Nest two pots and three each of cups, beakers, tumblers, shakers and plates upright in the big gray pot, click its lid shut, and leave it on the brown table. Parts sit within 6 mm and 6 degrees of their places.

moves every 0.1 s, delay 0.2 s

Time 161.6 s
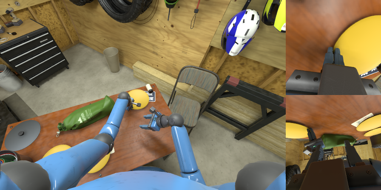C554 R497675327432568526464500407058e554650235 L473714374510597522543476587007e452640285 E500554

R537501516523483482500 L500484500524500488500
R548501521529478475500 L500482499525500487500
R555501524532474470500 L499479499522500489500
R558501526531472467500 L499471500514500493500
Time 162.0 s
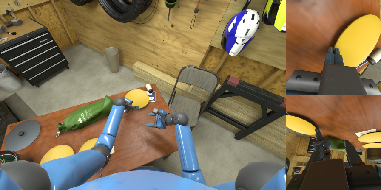C554 R508675332439572532483527405058e553650236 L473710374522587544539451578003e448646270 E500554

R559501527529472465500 L497461501506499497500
R559501527526471463500 L492450501502498499500
R559500526524471461500 L484445500500497500500
R559499525522471460500 L471447499500495500500
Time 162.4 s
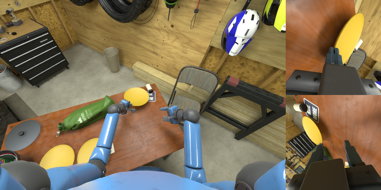C554 R533675343459578547541562433058e551650239 L472697374530572562532431565002e446649258 E500554

R558499524519472460500 L458453499500493500500
R552499522516475463500 L447466499500491500500
R544499520512479467500 L441477500500490500500
R531499514508486476500 L443485499499491500500
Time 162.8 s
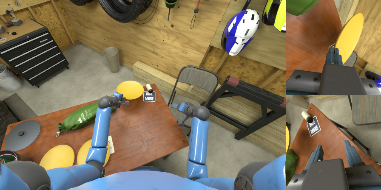C554 R558675355481577560591537481058e552650244 L460675373526573564527431568002e444649258 E500554

R518499508505492485500 L451490499500492501500
R509499503502497493500 L465496500500494501500
L478499500500496500500
R500500500500500499500 L490500500
